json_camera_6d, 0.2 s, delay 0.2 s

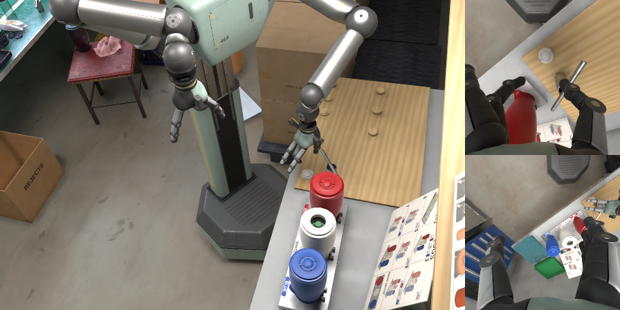R -101 -88 1312, 12 63 77, 78 -54 33, 126, tips 0 -75 145, 23 74 147, 0 74 147, -23 74 147. L 278 1 1742, 12 63 76, 83 -49 27, 57, tips 0 38 145, 23 -102 129, 0 -37 146, -23 -102 129. Base. Camera 2300, -12 -63 -76
{"right": {"position": [-0.101, -0.088, 1.312], "rotation": [-0.621, -0.558, 0.550, 0.775, -0.541, 0.326], "gripper": 0.126, "thumb": [0.000, -0.075, 0.145], "index": [0.023, 0.074, 0.147], "middle": [0.000, 0.074, 0.147], "ring": [-0.023, 0.074, 0.147]}, "left": {"position": [0.278, 0.001, 1.742], "rotation": [-0.542, -0.602, 0.586, 0.831, -0.485, 0.271], "gripper": 0.057, "thumb": [0.000, 0.038, 0.145], "index": [0.023, -0.102, 0.129], "middle": [0.000, -0.037, 0.146], "ring": [-0.023, -0.102, 0.129]}, "base": [0.000, 0.000, 0.000]}

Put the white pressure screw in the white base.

{"right": {"position": [-0.101, -0.089, 1.312], "rotation": [-0.621, -0.558, 0.550, 0.775, -0.541, 0.326], "gripper": 0.126, "thumb": [0.000, -0.075, 0.145], "index": [0.023, 0.074, 0.147], "middle": [0.000, 0.074, 0.147], "ring": [-0.023, 0.074, 0.147]}, "left": {"position": [0.286, 0.029, 1.807], "rotation": [-0.566, -0.590, 0.575, 0.816, -0.502, 0.287], "gripper": 0.058, "thumb": [0.000, 0.038, 0.145], "index": [0.023, -0.103, 0.129], "middle": [0.000, -0.037, 0.146], "ring": [-0.023, -0.102, 0.130]}, "base": [0.000, 0.000, 0.000]}
